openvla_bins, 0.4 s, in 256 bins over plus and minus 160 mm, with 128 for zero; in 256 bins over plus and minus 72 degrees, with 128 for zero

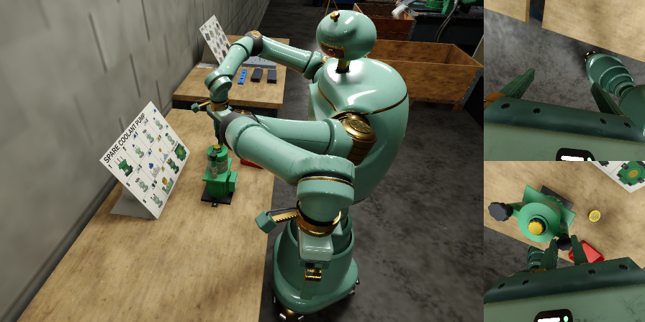R -82 -95 1093, -2 78 63, -54 -53 65, 26. L 118 194 550, -1 78 63, 10 -62 78, 110. Base. Camera 853, 2 -78 -63

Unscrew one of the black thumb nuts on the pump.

128 128 128 128 127 128 94 128 128 128 128 128 128 255 128 128 128
